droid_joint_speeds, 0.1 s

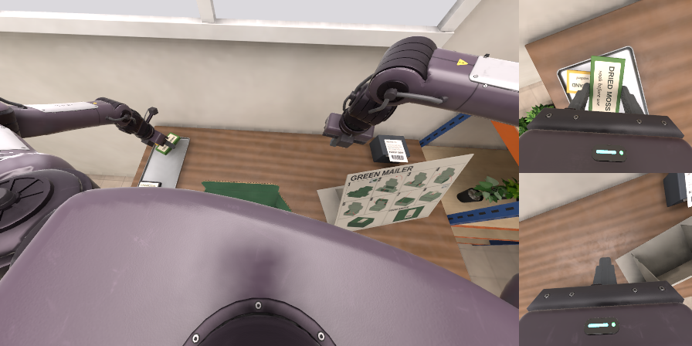R joints 105 36 -106 112 -75 -6 165, 482 -119 1100, 24 0 -97, 0 -100 0, 0. L joints 74 77 -118 72 -32 11 81, 434 568 874, 25 -5 -97, -20 -98 0, 56. Torso joints 870. Base. Camera 113 20 1558, 40 12 -91, 28 -96 0

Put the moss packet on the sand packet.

[0.00, -0.02, 0.00, -0.01, 0.00, 0.00, 0.00, 1.00, -0.27, -0.37, 0.01, -0.99, 0.16, 0.64, -0.16, 0.53, -0.001, 0.000, 0.000, 0.00]
